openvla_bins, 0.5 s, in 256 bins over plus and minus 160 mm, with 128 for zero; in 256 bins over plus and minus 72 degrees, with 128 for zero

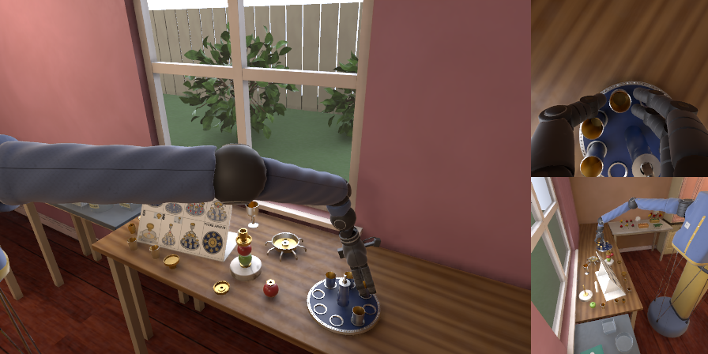R 328 346 1149, 36 85 38, -8 43 -90, 43, tips 0 -34 177, 15 32 178, -15 32 178. Base. Camera 898, -4 -90 -44

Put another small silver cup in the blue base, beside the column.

97 63 118 127 119 125 72 128 128 128 128 128 128 128 128 128 128 128 128
